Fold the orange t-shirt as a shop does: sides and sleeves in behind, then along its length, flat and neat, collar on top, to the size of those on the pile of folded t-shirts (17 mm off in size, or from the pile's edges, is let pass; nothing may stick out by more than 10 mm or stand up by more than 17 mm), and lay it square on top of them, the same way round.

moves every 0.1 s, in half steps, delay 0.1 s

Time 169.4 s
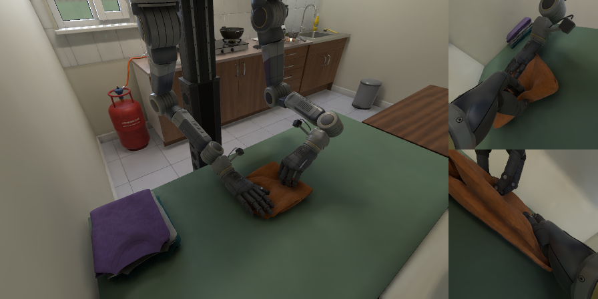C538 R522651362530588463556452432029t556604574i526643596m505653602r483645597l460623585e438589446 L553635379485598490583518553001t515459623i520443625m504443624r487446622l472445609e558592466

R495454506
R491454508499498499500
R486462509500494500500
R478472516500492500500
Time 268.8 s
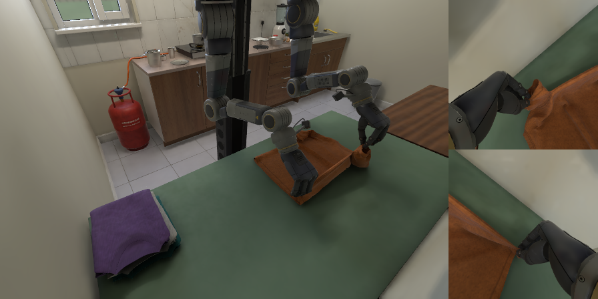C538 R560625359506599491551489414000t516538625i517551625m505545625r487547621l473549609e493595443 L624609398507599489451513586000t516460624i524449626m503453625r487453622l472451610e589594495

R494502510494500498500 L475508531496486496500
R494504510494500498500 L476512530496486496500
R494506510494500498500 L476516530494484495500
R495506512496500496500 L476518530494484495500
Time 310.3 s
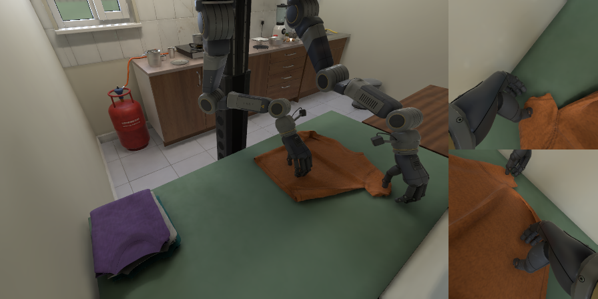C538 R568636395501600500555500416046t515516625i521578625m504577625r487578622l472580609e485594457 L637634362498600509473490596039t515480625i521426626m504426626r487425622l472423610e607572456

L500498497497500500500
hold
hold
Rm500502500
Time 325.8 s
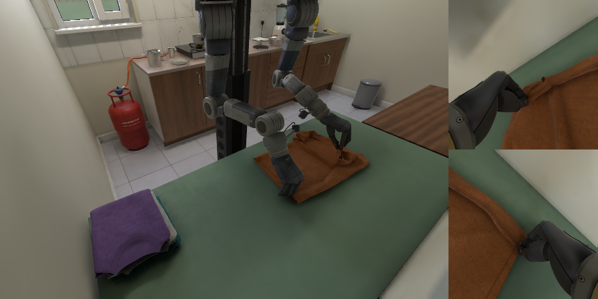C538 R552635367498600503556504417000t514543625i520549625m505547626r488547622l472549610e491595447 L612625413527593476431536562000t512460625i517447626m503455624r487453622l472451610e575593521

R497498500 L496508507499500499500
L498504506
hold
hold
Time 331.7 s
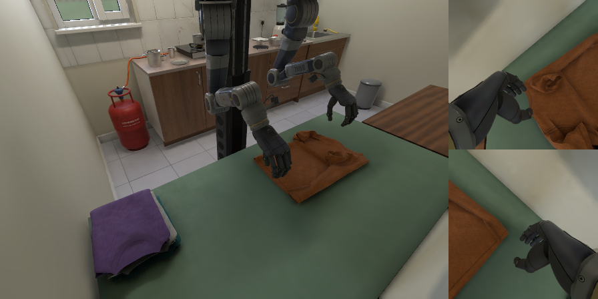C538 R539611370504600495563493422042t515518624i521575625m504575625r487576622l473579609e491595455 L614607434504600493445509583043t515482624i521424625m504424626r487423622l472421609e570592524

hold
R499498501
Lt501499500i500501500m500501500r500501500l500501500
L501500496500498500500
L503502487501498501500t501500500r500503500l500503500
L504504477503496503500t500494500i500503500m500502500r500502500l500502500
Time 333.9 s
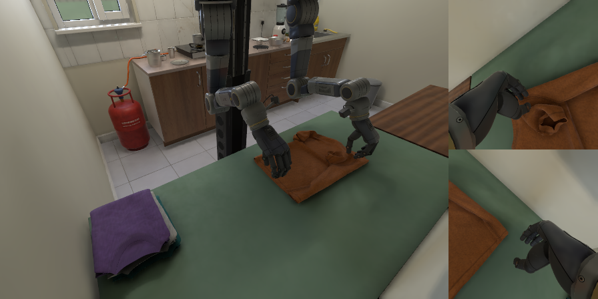C538 R539611369504600495562494422043t515518624i521576625m504576625r487577622l473579609e491595455 L622626402489599512432484572012t515468624i521441625m504442625r487442622l472440609e588593487

L500532500500500500500t500499500
L497524503t500494498i500504499m500502499
L499516501t500498500i500500501m501500500
Lt500496499i500502499m500501499r500506500l500506500
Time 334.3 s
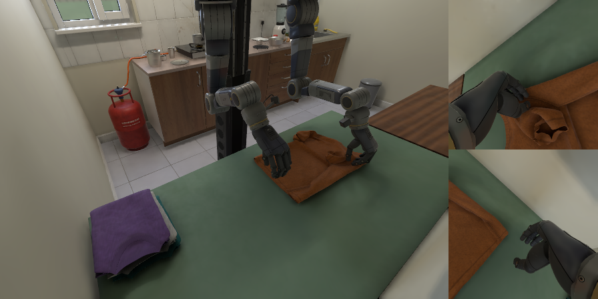C538 R539611370504600495562494422043t515518624i521576625m504576625r487577622l473579609e491595455 L622633401487598513432482571006t515464624i521444625m504443625r487442622l472440609e588593487

Lt501491498i500504498m500503499
Lt500501501i500498500m500499500r500499500l501499500
Lm500498501
Li500497501
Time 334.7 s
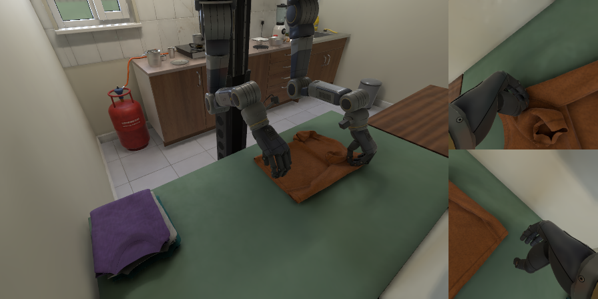C538 R539611370504600495562494422043t515518624i521576625m504576625r487577622l473579609e491595455 L622634401487598512432482571000t516459623i521446624m504445624r487446622l472444610e588593487

hold
hold
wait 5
L500502503
L500504503
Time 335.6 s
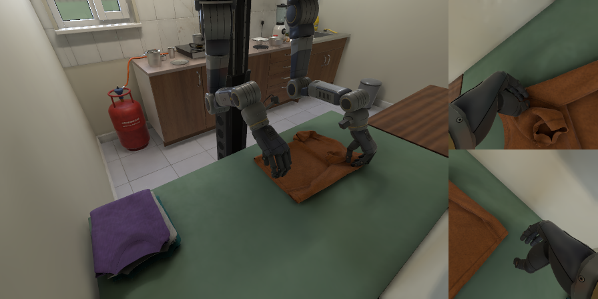C538 R539611370504600495562494422043t515518624i521576625m504576625r487577622l473579609e491595455 L622634401487598512432482571005t515463624i521443625m504443625r487443622l473441610e588593487

hold
Lt500503500i500497500m500497500r500497500l500497500
L497500503497500497500i500496500
L495500506494500495500t500504500i500494500m500495500r500496500l500496500
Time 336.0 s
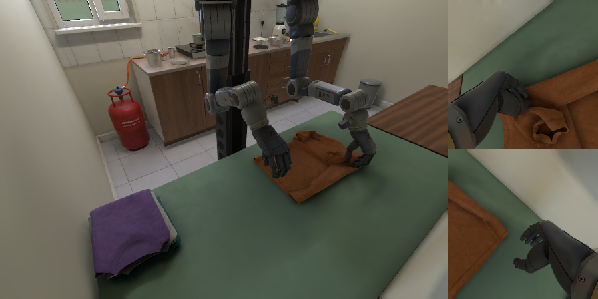C538 R539611370504600495562494422043t515518624i521576625m504576625r487577622l473579609e491595455 L622635401488598512432483571007t515465624i521442625m504442625r487441622l473439610e588593487

L493498507494500495500t500503500i500494501m500495501r500497500l500497500
L495500506496500496500t500505500i500492501m500493501r500496500l500496500
L495500506496500496500i500493501m500494500r500496500l500496500
L495500506t500504500i500492500m500493500r500496500l500496500
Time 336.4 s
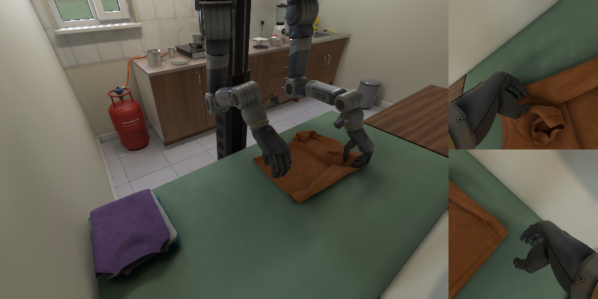C538 R539610370504600495562494422043t515518624i521576625m504576625r487577622l473579609e491595455 L621635402491599508431488572018t515469624i521436625m504436625r487437622l473434610e586594491

L495500506497500497500t500504500i500493500m500494500r500496500l500497500
L496500504t500505500i500492500m500493500r500495500l500495500
L496500504497500497500m500494500
L495500506t500505500i500493500m500493500r500496500l500495500
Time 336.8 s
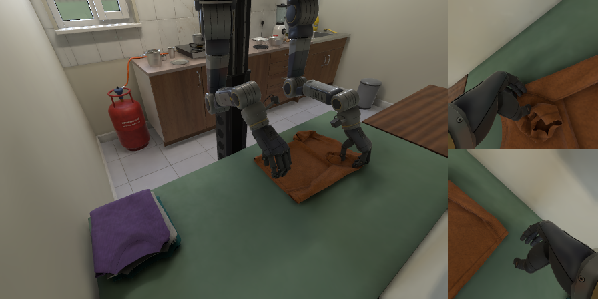C538 R539611370504600495562494422043t515518624i521576625m504576625r487577622l473579609e491595455 L621634403493600506431491572031t515474624i521428625m504428625r487431622l473429610e585594493

L495500506499500499500
L495500506t500505500i500494500m500494500r500496500l500496500
L495500506499500499500m500496501
L495500506t500507501i500495501m500495501r500495500l500496500
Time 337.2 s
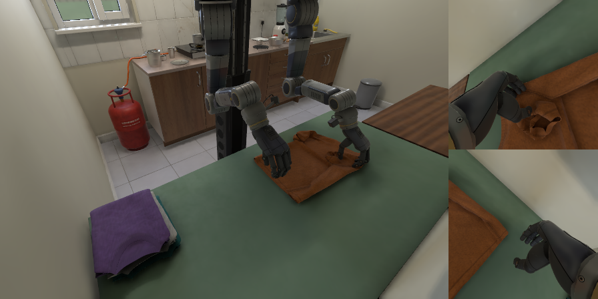C538 R539611370504600495562494422043t515518624i521576625m504576625r487577622l473579609e491595455 L620635404494600505431493572041t515479624i521423625m504422625r487427622l473424610e584595495

L496500504
L496500504499500499500t500505500i500495500m500495500r500495500l500495500
L495500506
L495500506t500504500i500494500m500495500r500496500l500495499
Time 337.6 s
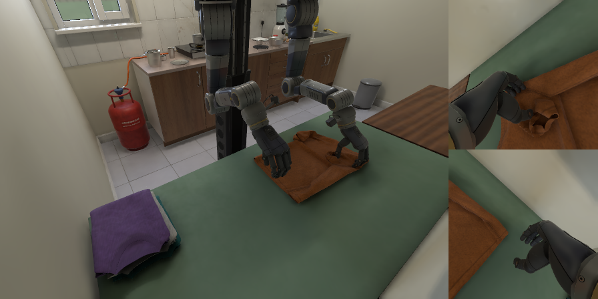C538 R539611370504600495562494422043t515518624i521576625m504576625r487577622l473579609e491595455 L619635405495600504431494572051t515485625i521418625m504418625r487421622l473419610e584595497

L498500506i500496500
L498500506t501505500i500495500m501495500r500495500l500496500
L496500504500500497500
L495500506t500505500i500495500m500495501r500495500
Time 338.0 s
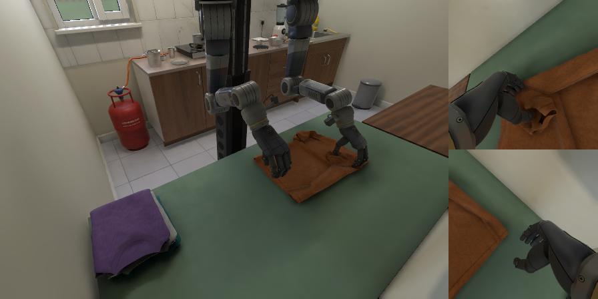C538 R539611370504600495562494422043t515518624i521576625m504576625r487577622l473579609e491595455 L618635405496600504431494572061t515489625i521413625m504414625r487416622l472414609e583595498

L495500506l500499500
L496500504t500505500i500495499m500495500r500496500l500495499
L496500504
L495500506t500505500i500495500m500494500r500496500l500495498
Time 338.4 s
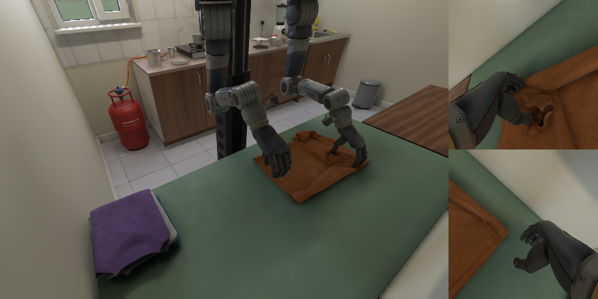C538 R539611370504600495562494422043t515518624i521576625m504576625r487577622l473579609e491595455 L617635406497600503431495572070t515494625i521408625m504409625r487412622l472410609e583595499

L495500506m500495500
L495500506497500500500t500505500i500497500m500494500r500495499l500496498
Lt500503500
L498500506500500500500t500504500i500498500m500494499r500495500l499493497
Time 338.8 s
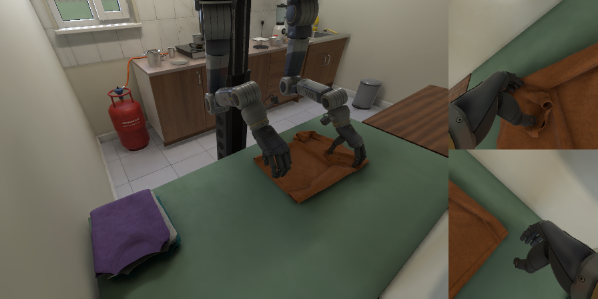C538 R539611370504600495562494422043t515518624i521576625m504576625r487577622l473579609e491595455 L616635407497600502431496572081t515500625i521404625m504404625r487407622l473409608e582595501

L496500504i500500501
L495500506t500504500i500498501m499494500r501496500l499493497
L495500506i500499500m499496500
L495500506t500505500i500497500m499495500r500496500l500494497
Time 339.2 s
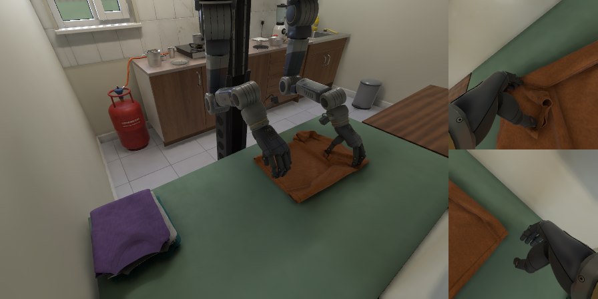C538 R539611369504600495562494422043t515518624i521576625m504576625r487577622l473579609e491595455 L615635408497600503431496572089t515504625i521401626m504398625r488402622l472403606e582595502

L496500507i500497500m500496500
L496500507499500499500t500504499i500495499m500495500r500495500l500496498
L496500504
L496500504t500504499i500496499m500496500r500495500l499496498
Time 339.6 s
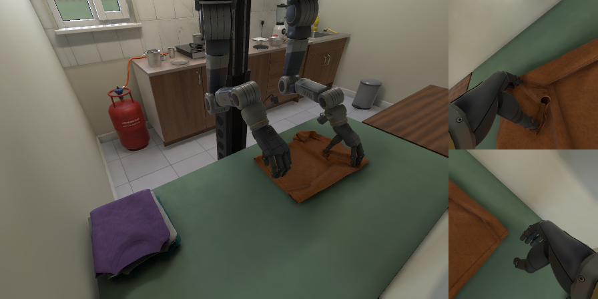C538 R539611370504600495562494422043t515518624i521576625m504576625r487577622l473579609e491595455 L614635409498600502431497572096t515509624i521396625m504393625r487397622l472399604e581595503

L496498504i500498499r500497500
L496498504
hold
hold
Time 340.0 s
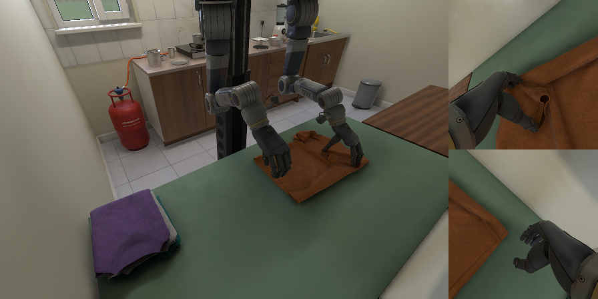C538 R539611370504600495562494422043t515518624i521576625m504576625r487577622l473579609e491595455 L614635410498600502431497572096t515512623i521394624m504390625r488393622l472396602e581595504

Lm500501500
hold
Lm500502500
Lm500502500
Lm500502500
Lm500502500
Lt500499501i500501501m500503501r500501500
R502502504 L499492501m500503501
R503504508t500499500i500501500m500501500r500501500l500501500 L499484501t500497501i500503501m500504500r500503500l500502501
R505508515501502501500 L499474501t500493502i500508502r500508500l501506503
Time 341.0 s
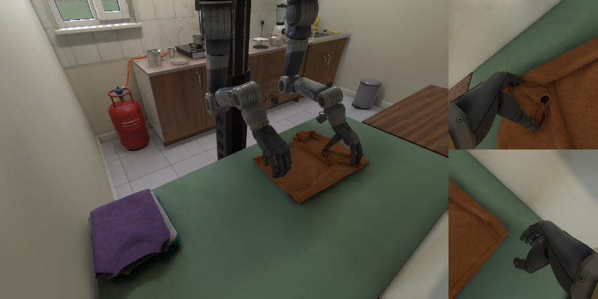C538 R539611370504600495562494422043t515518624i521576625m504576625r487577622l473579609e491594455 L614633410498600502431497572096t515511623i521395624m504395626r488394622l472396602e581595504

R507510522501506501500 L500466503t500486503i500511502m500503500r500508500
R506512529501506501500 L502460504t501477504i500515502m500506501r500507500l500505503
R506512535501504501500 L503460508500502500500t500497499i500502499m500508500r500504500l499500500
R504512544501506501500 L508462518499504499500t500500498i500499499m500510500r500505500l500505502
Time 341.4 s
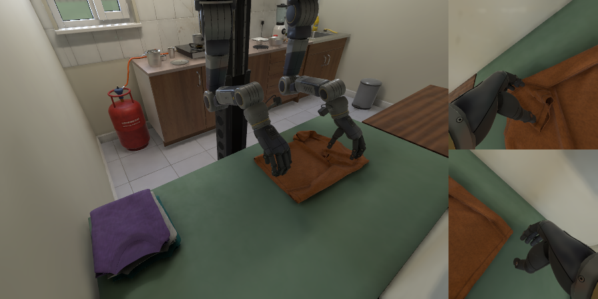C538 R540613375503600496560495420045t515517624i521577625m504577625r487577622l472580609e490594459 L614626410497600502431497572073t515493627i521410627m504401626r488404622l472402606e581595503

R500512548501506501500 L513466525t500503497i500502499r500505500
R499510547501504501500e493482550 L514474526499502499500t500496499i500503500m500505500r500505500l501508503
R495506541e496482547 L514482526497502497500t500498500i500503500m500505500r500505500l500508502
R495506533500502500500 L511490523t500496500i500503500m500505500r500505500
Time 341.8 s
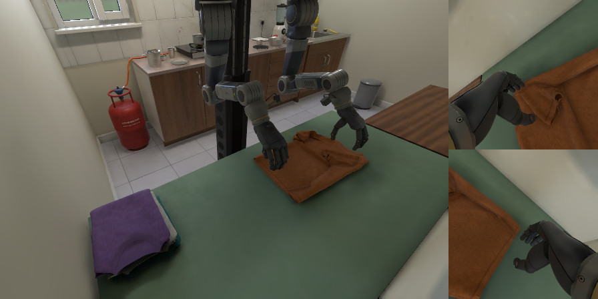C538 R541616385502600497557497418045t515517624i521577625m504577625r487577622l472580609e488591470 L617619415499600500433499574069t515494625i521410626m504410625r488410622l473409608e580595505

R497504524500502500500 L508492515m500505500r500505500
L503496508i500503500
Lt500501500i500499500m500501500
L499500501501502499500t500494500i500502500m500502500
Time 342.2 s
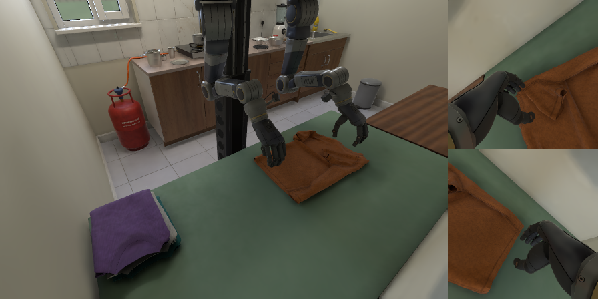C538 R540617389502600497556496417045t515517624i521577625m504577625r487577622l472580609e487588476 L619618418499600500433500574062t515491625i521413626m504415625r488415622l472414609e579595507

Lt500499500m500500499
Lt500495500m500502500
L499498501t500502500i500502500m500499500 B499500500
B490500500
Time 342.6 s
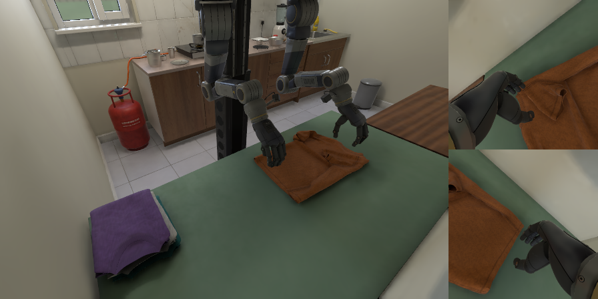C538 R540617389502600497556497417045t515517624i521577625m504577625r487577622l472580609e487588475 L619618418500600500433500575057t515488625i521415626m504417625r488415622l472414609e579595507

B475500500
B461500500
B454500500
B456500500
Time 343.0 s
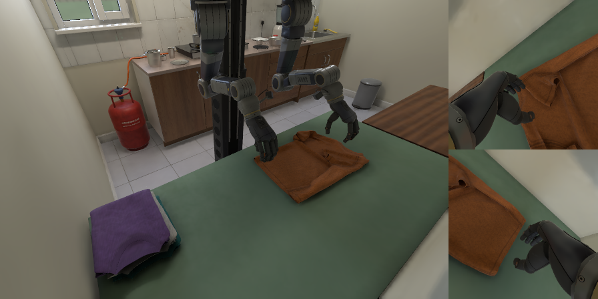C538 R533617398502600498556497417045t515517624i521577625m504577625r487577622l472580609e481588484 L612619427500600501433499575059t515490625i521416626m504416625r488415622l472414609e574595515

B467500500
B483500500
hold
hold
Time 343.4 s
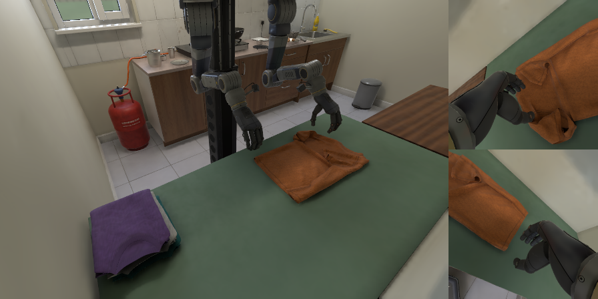C538 R525616410502600497556496417045t515517624i521577625m504577625r487577622l472580609e473588496 L604618439500600500433500575059t515490625i521416626m504416625r488415622l472414609e565595527

hold
hold
hold
hold
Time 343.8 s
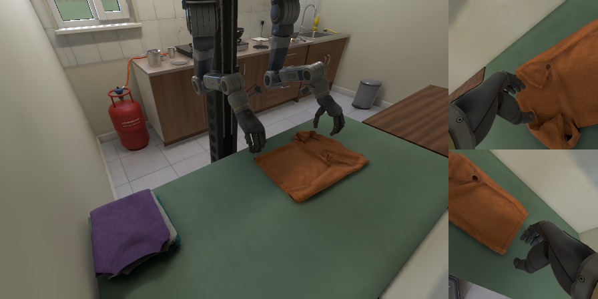C538 R527617408502600497556497417045t515517624i521577625m504577625r487577622l472580609e473588495 L605618437500600500433499575059t515490625i521416626m504416625r488415622l472414609e566595526

hold
hold
R500500500
Lt500499500m500502500r500502500l500502500
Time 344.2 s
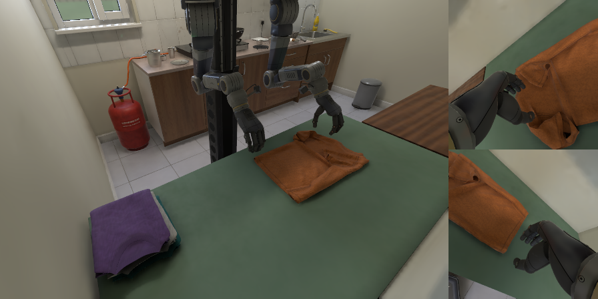C538 R526617408502600497556497417045t515517624i521577625m504577625r487577622l472580609e473588495 L605618437500600500433499575059t515490625i521416626m504416625r488415622l472414609e566595527

R499500504 L496500502t500497500i500501500m500501500
R502502504500502500500 L493502502501502501500t500500499i500500499r500501500
R505508507 L490506502503506503500t500496500i500504500m500505500r500505500l500504500
R509512508501504501500 L487508499503508503500t500494500i500506500m500507500r500507500l500506500
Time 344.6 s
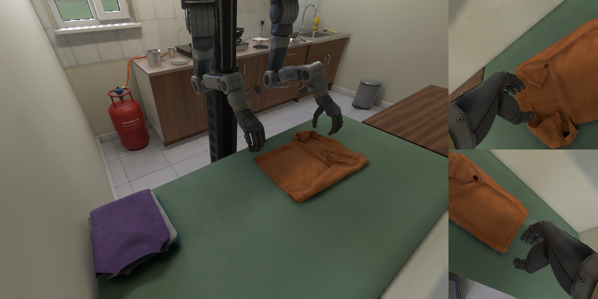C538 R527617409502600497555497417045t515517624i521577625m504577625r487577622l472580609e473588495 L604619437499600501434498576057t515489624i521417625m504417625r488417622l472416609e566595527

R511514512501506501500 L484512500504510504500t500493500i500508500m500508500r500507500l500504500
R511516512501506501500 L482516500506512505500t500493500i500503500m500501500l500504500
R511518512503506500500 L484518500507510507500t500497500i500504500m500504500r500504500l500506500
R511520512503506500500 L487520499506512505500t500491500i500511500m500511500r500512500l500513500
